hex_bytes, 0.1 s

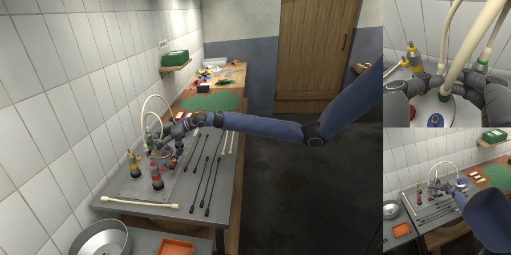R -256 555 942, -93 37 2, 2 0 100, 5, tips 0 -16 159, 15 8 158, -15 14 161. Base. Camera 701, -5 47 88, 99 12 0

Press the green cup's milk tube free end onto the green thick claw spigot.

800800800800800800FFF800800800800800800800800800800800800
